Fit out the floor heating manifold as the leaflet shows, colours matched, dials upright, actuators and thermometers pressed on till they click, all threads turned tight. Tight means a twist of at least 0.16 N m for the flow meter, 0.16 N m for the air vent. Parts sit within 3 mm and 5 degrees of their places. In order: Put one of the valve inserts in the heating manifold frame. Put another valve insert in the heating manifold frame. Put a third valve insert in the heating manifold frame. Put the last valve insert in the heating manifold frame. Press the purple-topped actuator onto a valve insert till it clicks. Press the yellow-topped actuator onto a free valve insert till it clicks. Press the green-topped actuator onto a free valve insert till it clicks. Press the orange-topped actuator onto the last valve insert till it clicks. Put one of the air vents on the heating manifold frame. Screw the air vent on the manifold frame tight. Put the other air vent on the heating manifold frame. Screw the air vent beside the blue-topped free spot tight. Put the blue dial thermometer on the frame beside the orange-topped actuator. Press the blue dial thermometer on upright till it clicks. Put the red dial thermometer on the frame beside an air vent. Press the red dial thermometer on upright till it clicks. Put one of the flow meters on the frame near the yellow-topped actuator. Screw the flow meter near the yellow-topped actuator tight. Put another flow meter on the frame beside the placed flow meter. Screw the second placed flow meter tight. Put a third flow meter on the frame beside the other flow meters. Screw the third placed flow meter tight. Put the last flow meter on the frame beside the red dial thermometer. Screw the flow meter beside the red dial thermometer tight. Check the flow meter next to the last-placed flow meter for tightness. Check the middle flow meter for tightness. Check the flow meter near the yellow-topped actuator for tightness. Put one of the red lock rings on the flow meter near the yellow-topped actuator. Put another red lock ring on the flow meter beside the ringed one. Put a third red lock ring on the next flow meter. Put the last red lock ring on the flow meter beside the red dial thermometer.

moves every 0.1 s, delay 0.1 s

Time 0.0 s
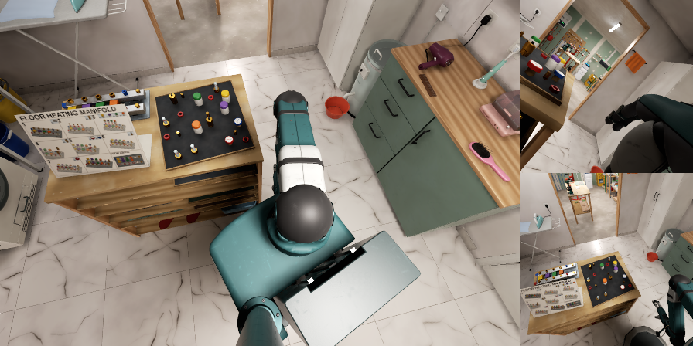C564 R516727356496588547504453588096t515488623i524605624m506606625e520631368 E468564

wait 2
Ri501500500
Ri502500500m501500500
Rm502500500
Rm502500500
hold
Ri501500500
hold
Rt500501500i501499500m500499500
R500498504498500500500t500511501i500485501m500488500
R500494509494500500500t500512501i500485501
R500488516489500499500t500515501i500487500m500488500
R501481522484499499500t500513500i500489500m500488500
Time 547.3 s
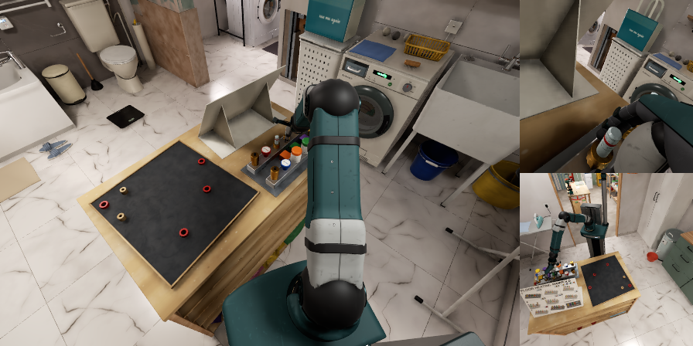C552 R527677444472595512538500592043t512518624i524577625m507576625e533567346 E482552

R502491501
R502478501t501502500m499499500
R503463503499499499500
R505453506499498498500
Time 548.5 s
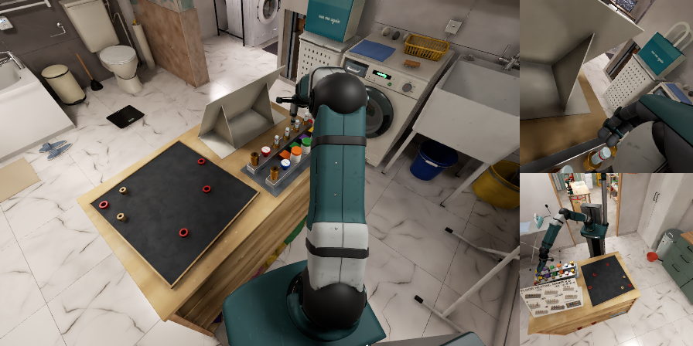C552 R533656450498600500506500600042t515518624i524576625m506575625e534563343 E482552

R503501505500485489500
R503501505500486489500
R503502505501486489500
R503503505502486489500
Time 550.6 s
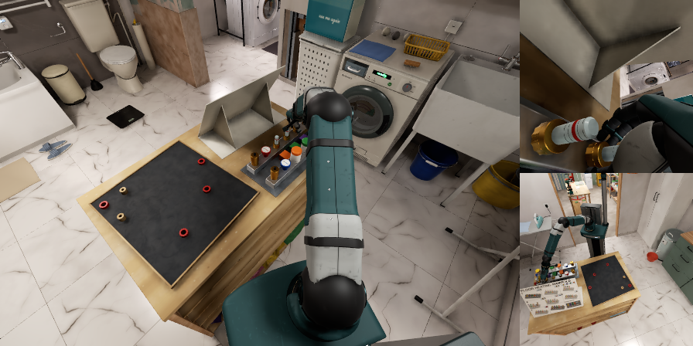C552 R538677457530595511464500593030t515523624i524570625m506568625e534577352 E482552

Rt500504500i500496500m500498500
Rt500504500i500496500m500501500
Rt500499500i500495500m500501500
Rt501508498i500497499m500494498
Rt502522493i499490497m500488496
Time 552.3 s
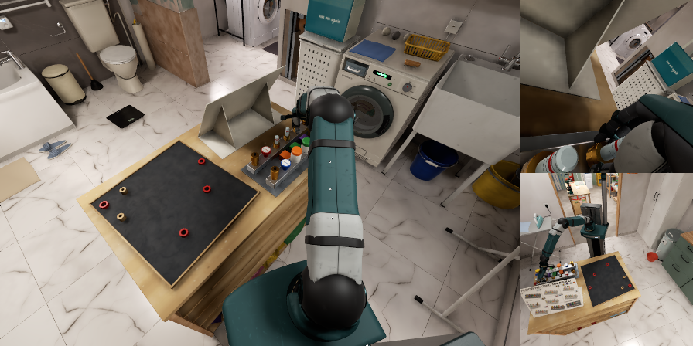C552 R538677457499600500507500600020t510529624i524564625m505565625e536579353 E482552

R504500499501515510500
R503500499502514510500t513537483i497483494
R503500499502514510500
R503500499502514510500
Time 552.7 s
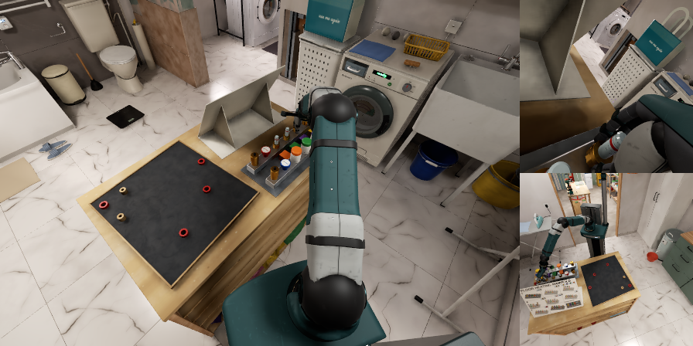C552 R539677457487599504524500597020t509530624i524564625m505565625e537578352 E482552

R503501499503513510500
R504501498503513509500
R504501498503512509500t514536483i497483493m500480491
R503501499502509507500
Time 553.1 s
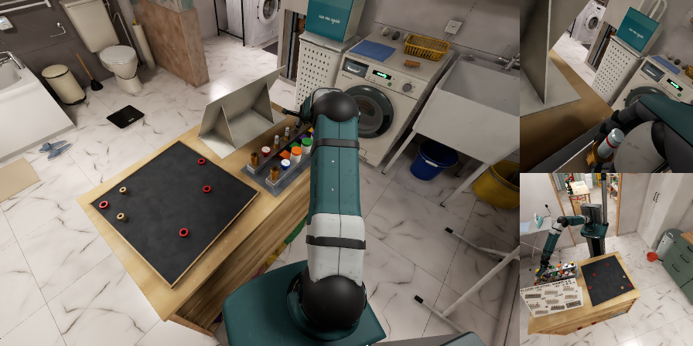C552 R539677457475596512542500591020t511530623i524564625m506566626e538577351 E482552

hold
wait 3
Rt515536483i496481492
R502501500
R503501500
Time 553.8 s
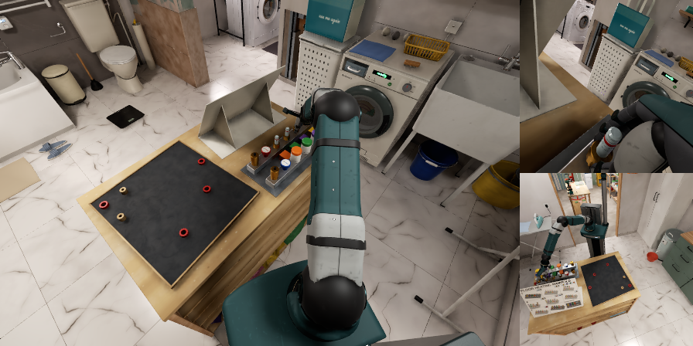C552 R539677457474596513543500590020t511530624i524564625m506565626e538577351 E482552

hold
Rt516536483
R502501500500501501500
Rt512527490i498486495m499485494
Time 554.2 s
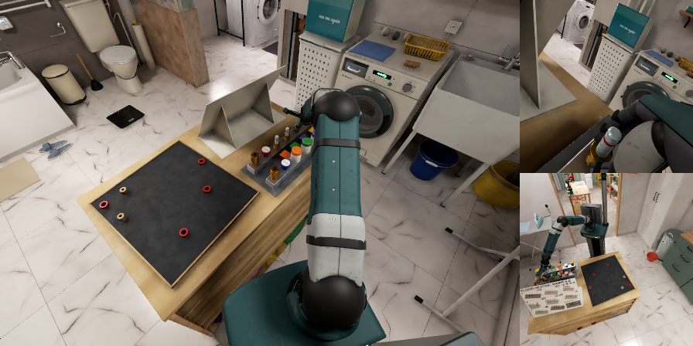C552 R539677457474596513543500590020t512530624i524565625m507565626e538577351 E482552

Rt503508498i499496499m500496499
Rt499499500i500501500m500501500
Rt499497500i499503500m500504500
Rt500494500i500505500m500506500
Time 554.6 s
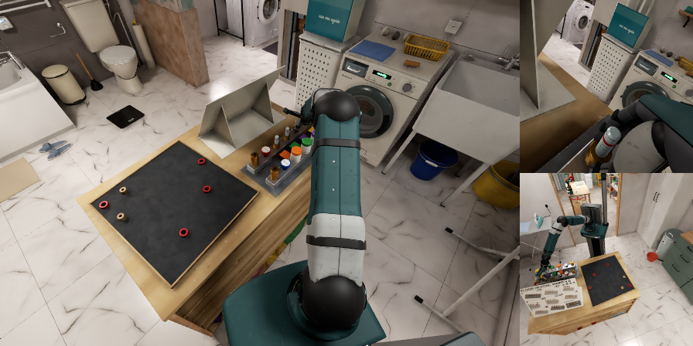C552 R539677457473596513544500590024t512527624i524566625m507566626e538577351 E482552

Rt501489500i500512500m500512500
Rt502490500i500511500m500507500
Rt502495500i500505500
Rt502499500i500499500
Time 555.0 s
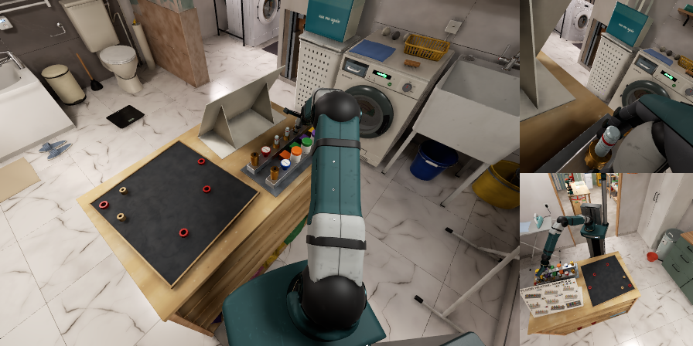C552 R540677457473596513544500590044t514517624i524578625m507575626e538577351 E482552

hold
R500496500t501501500
R500484500m500501499
R501469501
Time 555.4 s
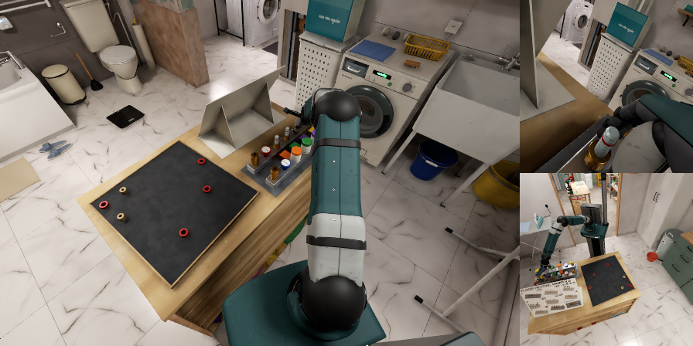C552 R540673457473595513544500590042t515518624i524575625m506574625e538575350 E482552

R503457504499498498500
R505455507498496496500m500501500
R506466509497492493500
R506481510496488491500
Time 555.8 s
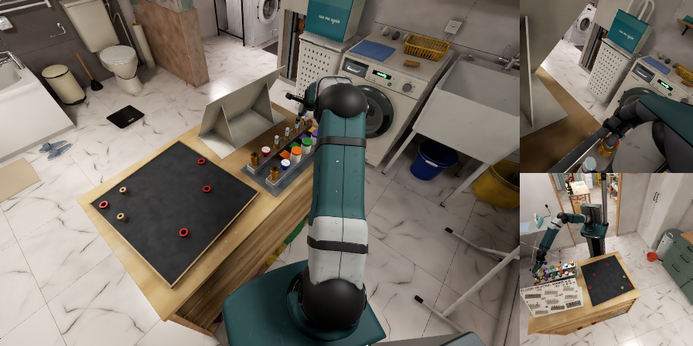C552 R541659459478597510539500592042t515518624i524575625m507576625e538570347 E482552

R506491509496486489500
R505495508496486489500
R504497506497486489500
R503499506498485489500
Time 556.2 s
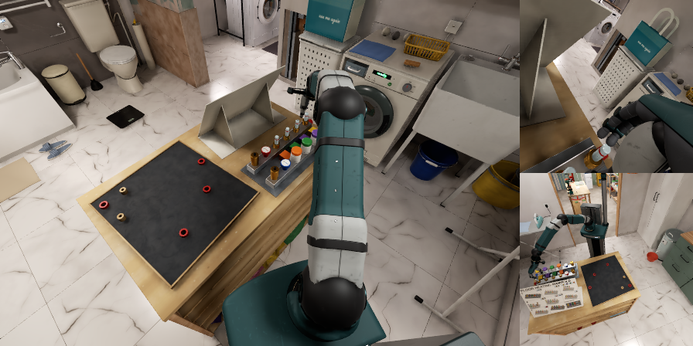C552 R544656463494600501517500599042t515518624i524575625m507576625e539574350 E482552

R502500506499485489500
R502500505499486489500
R503501505500486489500
R503502505500485489500
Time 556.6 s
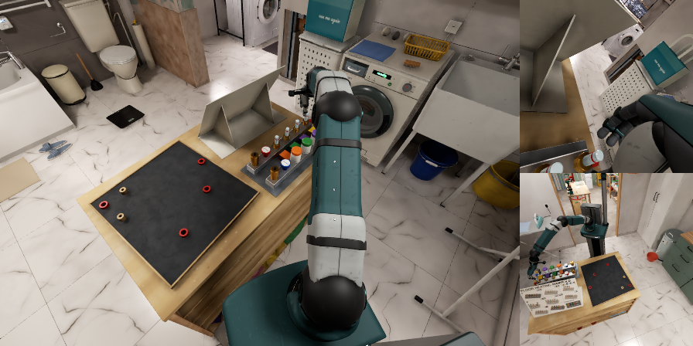C552 R546656464508600500499500600042t515518624i524575625m507576625e538577351 E482552

R503503506501485489500
R504505506501486489500
R505509506502486489500
R506516507502487489500
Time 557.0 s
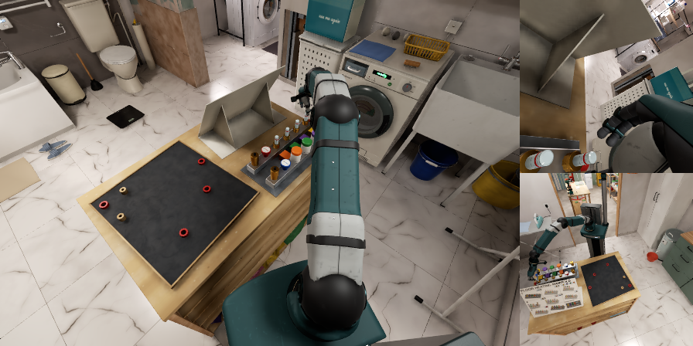C552 R548658467523597505478500598042t515518624i524575625m507576625e538580353 E482552

R506531508502491492500
R506543507502495495500
R504542504
R502532501
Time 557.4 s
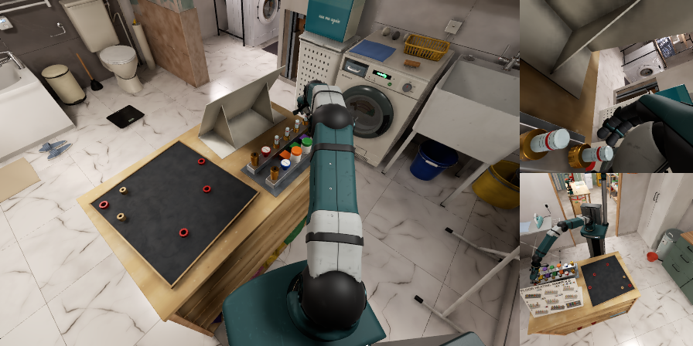C552 R550674470531595510469500595042t515518624i524575625m507576625e539590356 E482552

R500517500
hold
R500500500500500500500
hold
Rt500504500i500495500m500496500
hold
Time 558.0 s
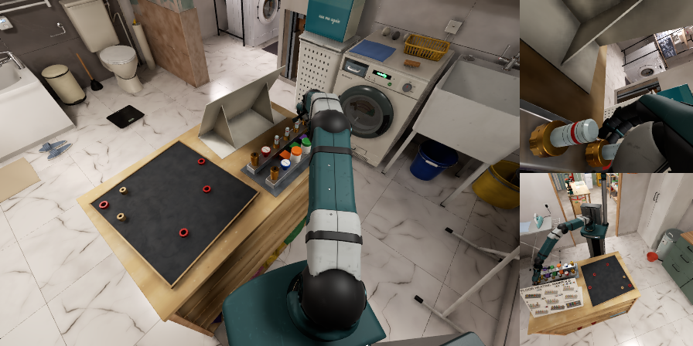C552 R551677470531595510469500595041t515519624i524574625m507575625e539592357 E482552

Rt500504500i500495500m500496500
Rt500504500i500495500m500496500
Ri500495500m500496500
Rt500503500i500495500m500496500
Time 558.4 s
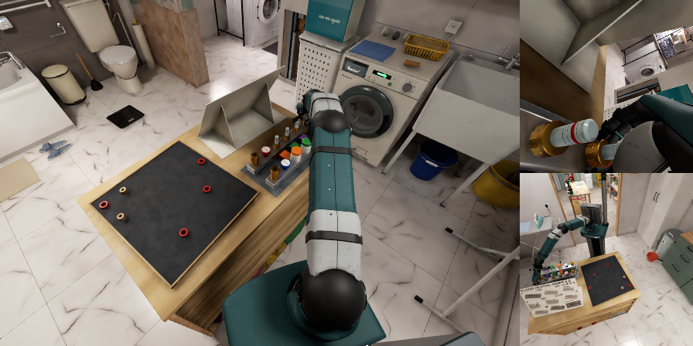C552 R550677470531595510469500595031t515523624i524569625m506570625e539592357 E482552

Rt500503501i499500500m500496501
Rt500504500m500496500
Rt500504500m500495500
Rt500506500m500500499
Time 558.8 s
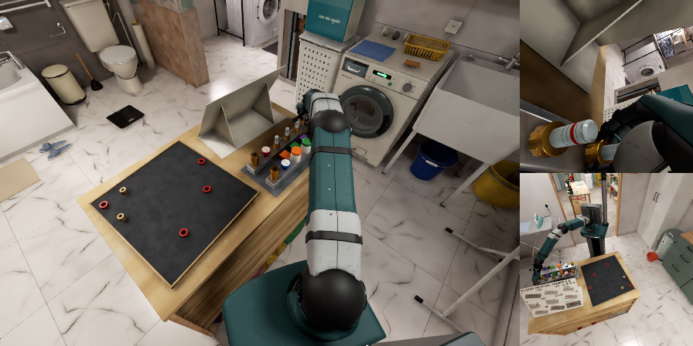C552 R550677470531595510469500595025t515527625i523569626m507567625e539592357 E482552

Rt501508498i500495499m500496498
Rt502522493i499488497m499489496
Rt504534486i498481494m499482493
Rt504536484i497480493m499481492
R500499500500501501500t505536483i497480493m499482492
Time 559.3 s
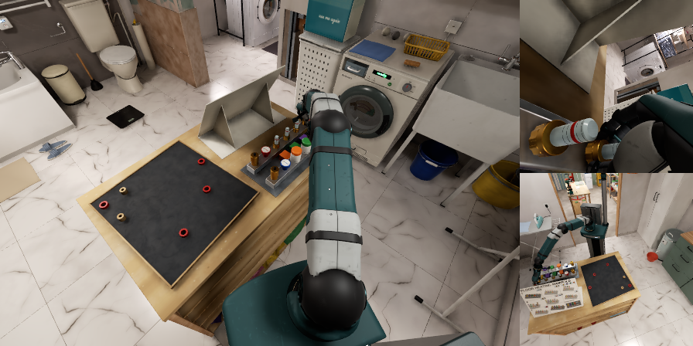C552 R550677470530595510470500595020t515530624i524566625m506564625e539592357 E482552

R500499500499505504500i497480493
R501499501498509507500
R501499501498511509500
R502499501498512509500
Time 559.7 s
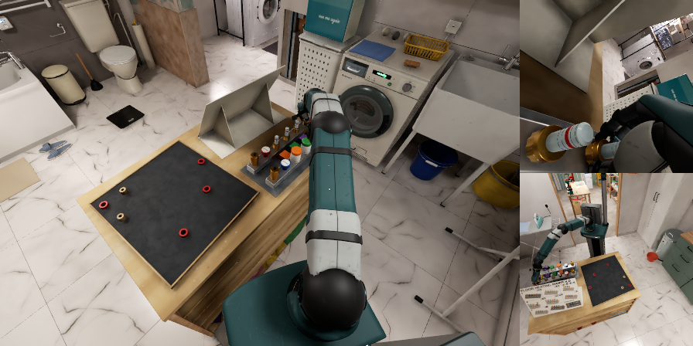C552 R550677470523597505479500598019t513530624i524566625m504563624e540594358 E482552

R502499501499513510500
R502499501499514510500
R502498501500514510500
R503499500500514510500t511536483
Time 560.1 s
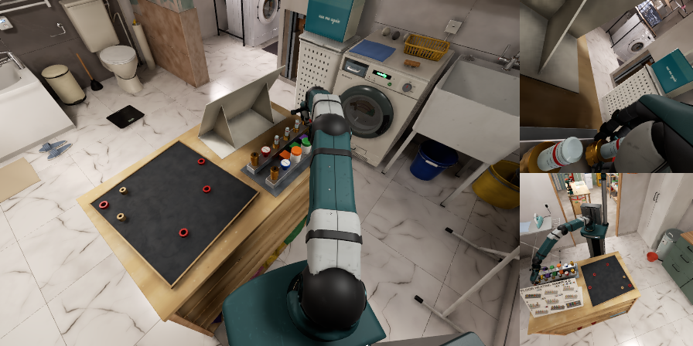C552 R550677470510599500498500600019t509530624i524565625m504563624e541596358 E482552

R503499500500514510500
R503499500501515510500
R503499500502515510500t514536483i496481493
R503499499502514510500
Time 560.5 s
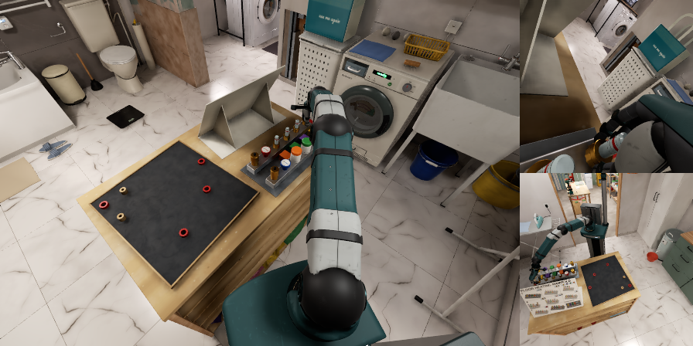C552 R551677470494600502520500598018t508531623i524565625m504563624e542596358 E482552

R503499499502514510500
R503500499503514510500
R503500499504514510500t516536483
R502500499504513509500
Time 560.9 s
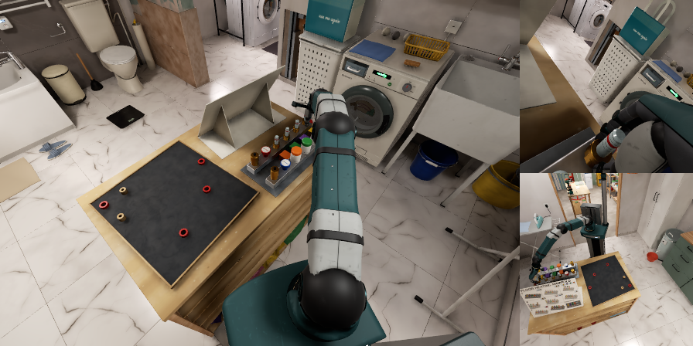C552 R551677470483598507536500593017t508531623i523565625m505563624e542593357 E482552

R501500499504512509500
R500500500504511508500t517535484i498479492m501486494
R499500500502507505500
Rt518534484
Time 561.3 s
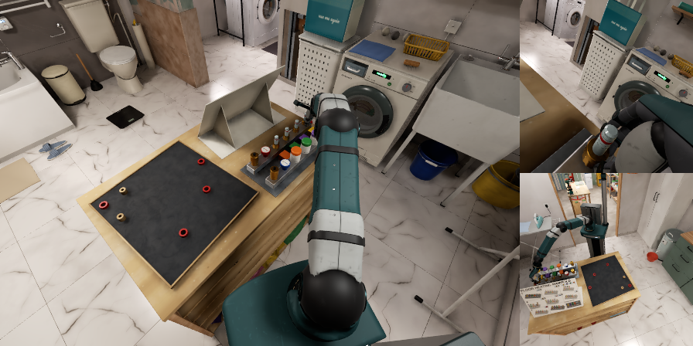C552 R551677470474596514549500587015t508533623i525565625m506561624e543590356 E482552

Rt519533483i496478491
hold
R499500500
hold
Rt520533484i495477491m499486493
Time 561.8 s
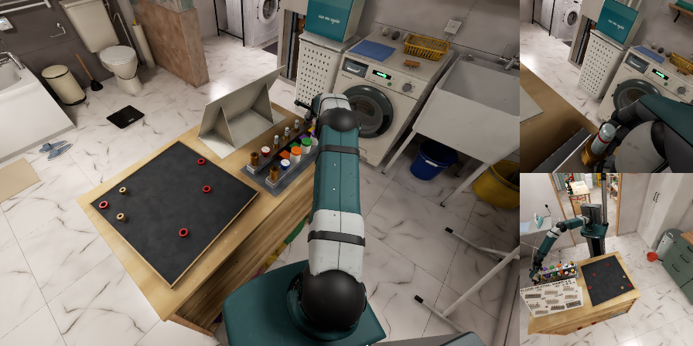C552 R552677469474596514549500587014t509534622i525566625m506561624e543590356 E482552

hold
Rt515527489i496481493m500489495
Rt504510497i500493498m501503502
Rt497498500i502501500m501513506
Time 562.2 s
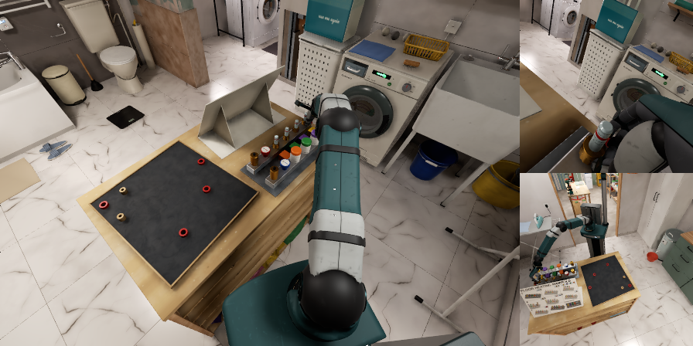C552 R552678469474596514549500587008t512535623i522567625m506549619e543590356 E482552

Rt497496500i502503500m500515506
Rt498494500i502504500m500517506
Rt502483501i502511500m501527506
Rt504486501i501512499m501530505
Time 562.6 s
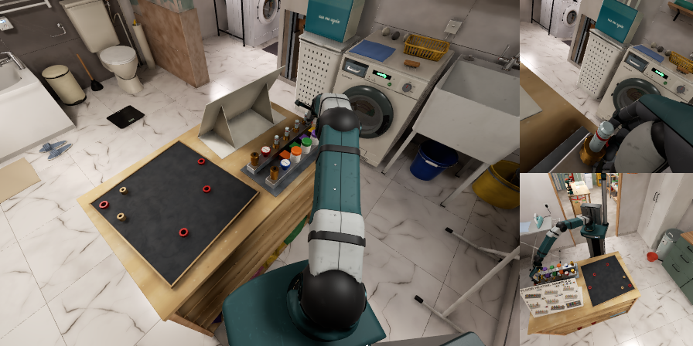C552 R552677469474596514550500587022t509528623i525572626m505557621e543590356 E482552

Rt505490501i500506499m501527504
R501501500i499499500m500505500
Ri499496500m500496500
R501498500
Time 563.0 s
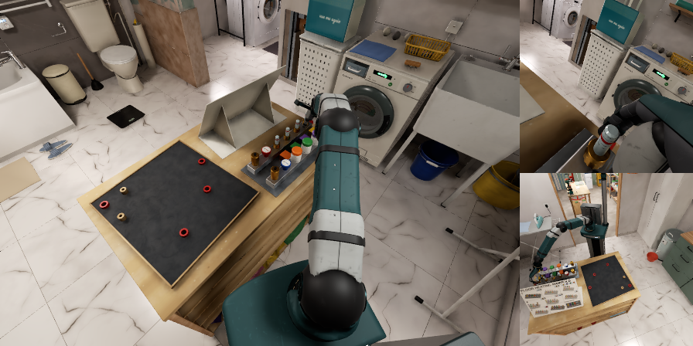C552 R552677469474596514549500587044t514518624i524577625m506578625e543590356 E482552

R499487501
R498472501
R496457496
R495451489
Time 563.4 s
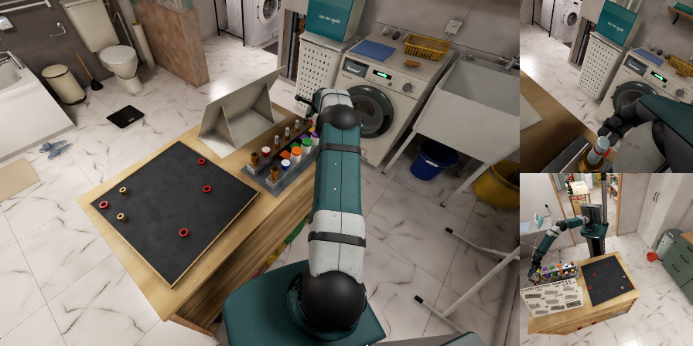C552 R551665469474595515549500587043t514518624i524576625m506576625e543584354 E482552

R491454477500499500500
R487462465500498500500
R483472455499497499500
R479481451498496499500
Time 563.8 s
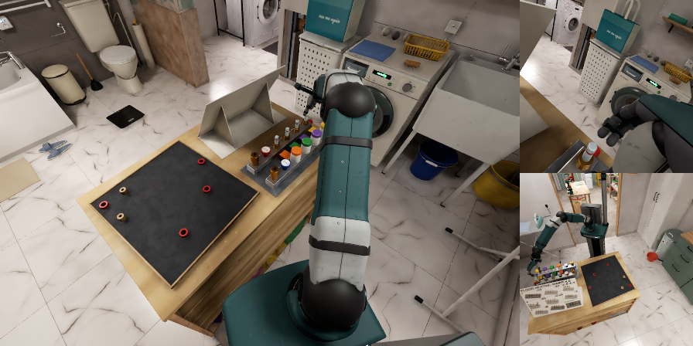C552 R546650454475596514547499589043t514518624i524576625m506576625e540564343 E482552

R476488450498495499500
R473492450498494498500
R470494451498492497500
R468495452498491497500
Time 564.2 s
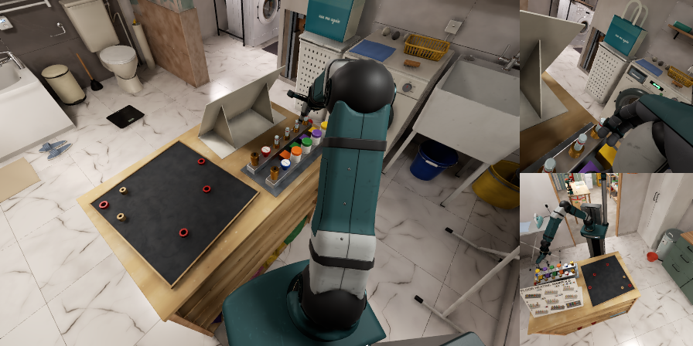C552 R537647436476596511540499592043t514518624i524576625m506576625e536549329 E482552

R464495455497489497500
R460495458497488496500
R456495462497486495500
R453495466498484495500
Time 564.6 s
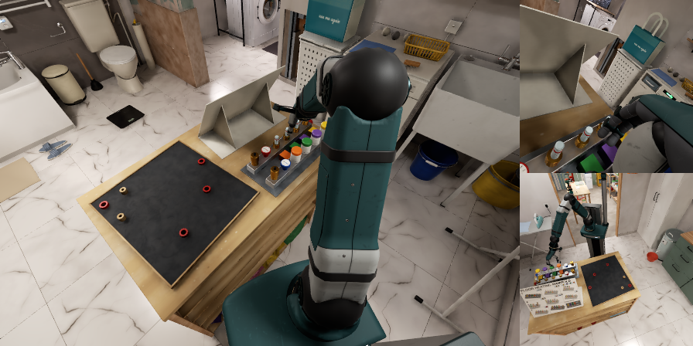C552 R523645418481598506524499597043t514518624i524576625m506576625e531540316 E482552

R451495471498483495500
R449495475498482495500
R448495481499482495500
R447495486499482495500
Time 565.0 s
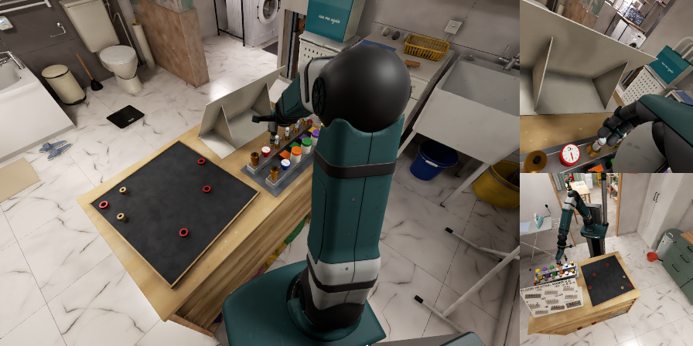C552 R504643407488599500499499600043t514518624i524576625m506576625e526537309 E482552

R444495490500482495500
R442495494500482496500
R441495498501483496500
R440495502501484497500
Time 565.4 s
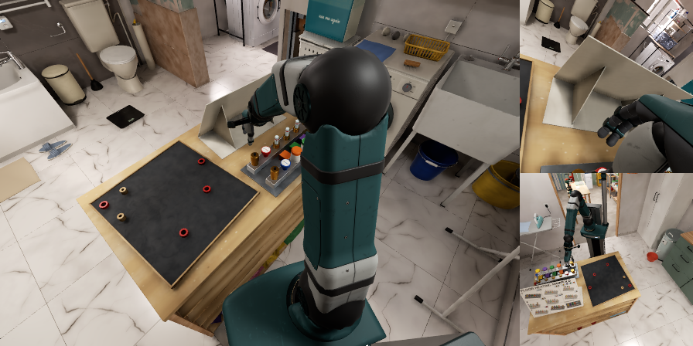C552 R480640404495600499472500596043t514518624i524576625m506576625e520538309 E482552

R439495506501485497500
R440495510501486497500
R441497513501488498500
R442500515501489499500
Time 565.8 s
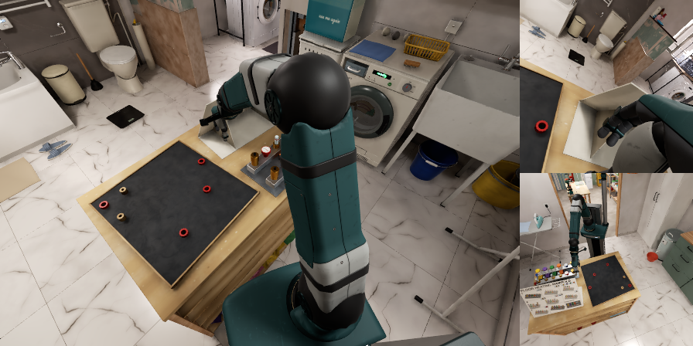C552 R459639407499600499456500590043t514518624i524576625m506576625e511543315 E482552

R445507517501491499500
R448515518501493500500
R459530516501495500500
R471543511
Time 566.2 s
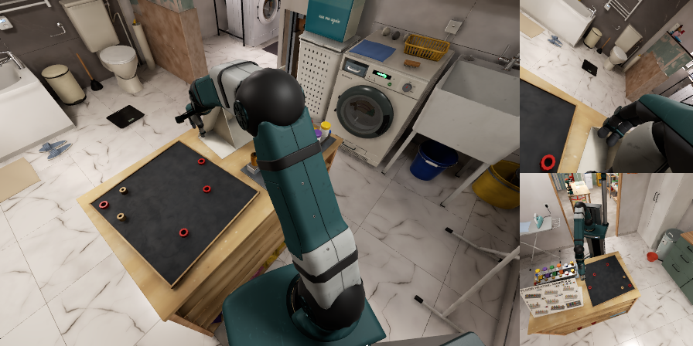C552 R439645414501600500446501584043t514518624i524576625m506576625e500553325 E482552

R485552506500499501500
R494556502
R500558500
R501556500
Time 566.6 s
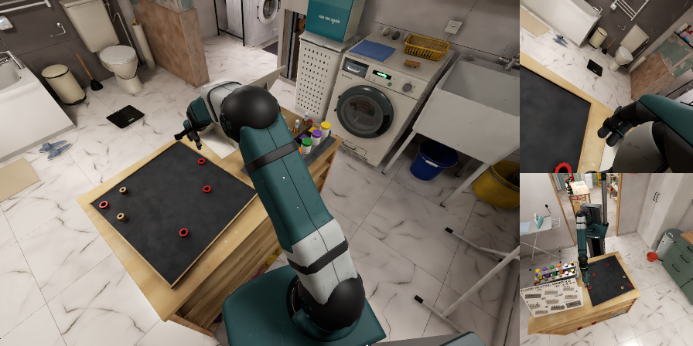C552 R435667415500600499445501584043t514518624i524576625m506576625e494564333 E482552

R501547500
R500536500
R500520500
hold
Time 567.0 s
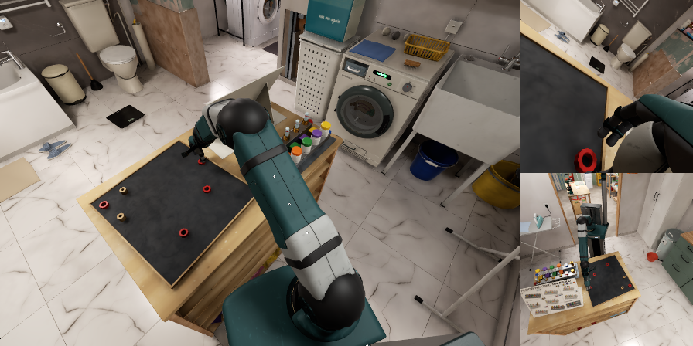C552 R435682415500600499445501584043t514518624i524576625m506576625e491573337 E482552

hold
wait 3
R500499501
hold
hold
